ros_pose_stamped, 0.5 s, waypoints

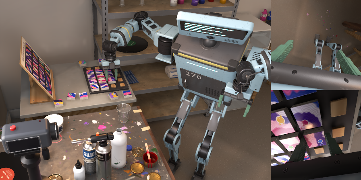R 210 -542 35, 16 17 -97, -74 67 -1, 48. L 324 218 212, 0 -2 -100, 0 -100 2, 110. Base. Camera 1452 314 1026, -71 -39 -58, -51 86 5
right_pose: {position: {x: 0.2103, y: -0.5418, z: 0.0346}, orientation: {x: -0.401, y: 0.908, z: 0.045, w: 0.110}}
right_gripper: {position: 0.0480}
left_pose: {position: {x: 0.3243, y: 0.2184, z: 0.2121}, orientation: {x: 1.000, y: 0.000, z: -0.001, w: 0.008}}
left_gripper: {position: 0.1100}
base: {forward: 0.0000, left: 0.0000, turn_left: 0.000}

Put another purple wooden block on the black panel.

right_pose: {position: {x: 0.2146, y: -0.5393, z: 0.0596}, orientation: {x: -0.437, y: 0.892, z: 0.044, w: 0.104}}
left_pose: {position: {x: 0.3247, y: 0.2180, z: 0.2119}, orientation: {x: 1.000, y: 0.000, z: 0.000, w: 0.000}}
base: {forward: 0.0001, left: 0.0004, turn_left: 0.000}
